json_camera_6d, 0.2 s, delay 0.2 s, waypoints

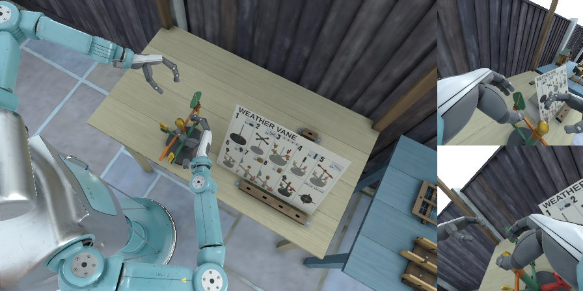R -108 -68 1085, -69 -58 43, 71 -66 24, 50, tips 15 14 124, 24 79 125, 7 79 125. L -168 -203 1078, 50 75 43, -74 63 -24, 50, tips 15 -14 125, 24 -79 125, 6 -79 125. Base. Camera 1266, -1 -35 -94
{"right": {"position": [-0.108, -0.068, 1.085], "rotation": [-0.143, -0.470, -0.871, 0.710, -0.661, 0.240], "gripper": 0.050, "thumb": [0.015, 0.014, 0.124], "index": [0.024, 0.079, 0.125], "middle": [0.007, 0.079, 0.125]}, "left": {"position": [-0.168, -0.203, 1.078], "rotation": [0.452, 0.201, -0.869, -0.738, 0.632, -0.237], "gripper": 0.050, "thumb": [0.015, -0.014, 0.125], "index": [0.024, -0.079, 0.125], "middle": [0.006, -0.079, 0.125]}, "base": [0.000, 0.000, 0.000]}

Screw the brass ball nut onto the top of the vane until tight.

{"right": {"position": [-0.114, -0.070, 1.094], "rotation": [-0.133, -0.461, -0.877, 0.708, -0.663, 0.241], "gripper": 0.050, "thumb": [0.015, 0.014, 0.124], "index": [0.024, 0.079, 0.125], "middle": [0.007, 0.079, 0.125]}, "left": {"position": [-0.168, -0.208, 1.077], "rotation": [0.429, 0.177, -0.886, -0.739, 0.633, -0.231], "gripper": 0.050, "thumb": [0.015, -0.014, 0.125], "index": [0.024, -0.079, 0.126], "middle": [0.006, -0.079, 0.125]}, "base": [0.000, 0.000, 0.000]}
